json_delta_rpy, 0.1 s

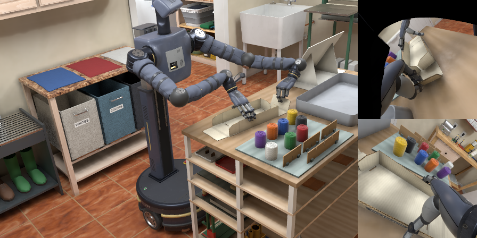R 512 85 48, 0 8 -100, 98 -20 -2, 96, tips 15 -34 108, 21 127 109, 4 126 111, -13 125 110, -29 118 92. L 573 340 48, -2 -18 -98, 12 98 -18, 0, tips 15 -33 123, 23 -46 124, 5 -48 123, -10 -40 61, -21 -40 55. Base. Camera 1624 -1374 973, -66 60 -45, 70 71 -9

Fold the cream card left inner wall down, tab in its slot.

{"left": {"position": {"x": -0.3, "y": -0.9, "z": 2.6}, "rotation": {"roll": 0.5, "pitch": -0.1, "yaw": 0.0}, "thumb": {"thumb_x": 0.4, "thumb_y": -1.1, "thumb_z": -0.3}, "index": {"index_x": -0.5, "index_y": 1.2, "index_z": -0.6}, "middle": {"middle_x": 0.3, "middle_y": 1.7, "middle_z": 0.1}, "little": {"little_x": -0.5, "little_y": 0.1, "little_z": -1.6}}}
